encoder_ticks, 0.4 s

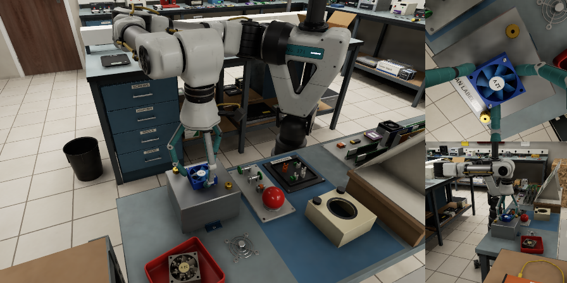R joints 109 37 -95 97 -80 92 -115, 524 -94 107, 0 -1 -100, 99 -11 0, 62, tips 0 -39 199, 30 18 199, -34 19 199. Torso joints 275. Camera 924 178 531, -71 -42 -56, -51 86 0
3289,2473,964,3150,1140,3097,743,62,0,-39,199,30,18,199,-34,19,199,275

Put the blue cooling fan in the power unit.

3294,2473,948,3153,1141,3083,742,47,-1,-19,194,11,4,194,-8,0,191,274
